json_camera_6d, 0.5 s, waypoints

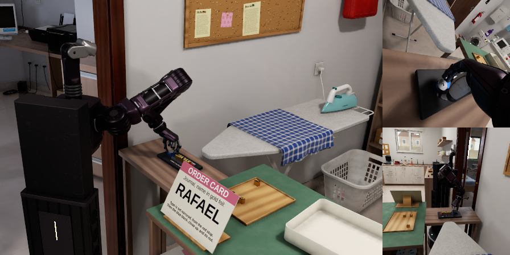R -93 106 2023, -4 92 40, 99 7 -8, 29, tips 12 18 105, 20 61 105, 5 59 105, -8 34 48, -19 35 44. Base. Camera 1805, 3 -92 -40
{"arm": {"position": [-0.093, 0.106, 2.023], "rotation": [0.104, -0.396, 0.913, 0.994, 0.075, -0.081], "gripper": 0.029, "thumb": [0.012, 0.018, 0.105], "index": [0.020, 0.061, 0.105], "middle": [0.005, 0.059, 0.105], "ring": [-0.008, 0.034, 0.048], "little": [-0.019, 0.035, 0.044]}, "base": [0.000, 0.000, 0.000]}

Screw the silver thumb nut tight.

{"arm": {"position": [-0.093, 0.107, 2.023], "rotation": [0.035, -0.396, 0.918, 0.999, 0.042, -0.020], "gripper": 0.035, "thumb": [0.013, 0.016, 0.105], "index": [0.020, 0.063, 0.105], "middle": [0.005, 0.063, 0.105], "ring": [-0.008, 0.034, 0.054], "little": [-0.017, 0.033, 0.049]}, "base": [0.000, 0.000, 0.000]}
